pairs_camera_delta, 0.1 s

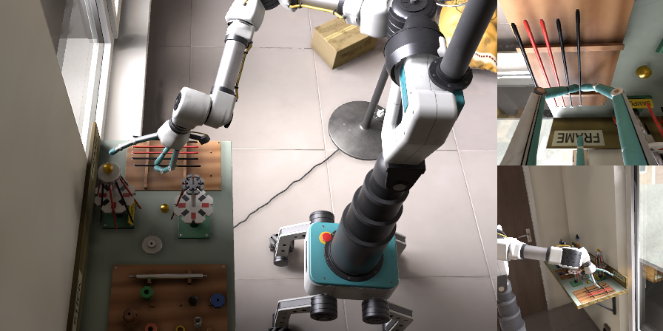R -259 -3 1719, -41 49 77, -45 63 -64, 81, tips 0 -8 200, 7 3 200, -108 63 186. Base. Camera 1493, 6 -53 -84

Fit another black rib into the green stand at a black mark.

position x=+1 y=-12 z=-20 grip=-15 thumb thumb_x=+0 thumb_y=+5 thumb_z=-2 index index_x=-4 index_y=-7 index_z=-2 middle middle_x=+0 middle_y=+0 middle_z=+0 | base forward=+0 left=+0 turn_left=+0.0
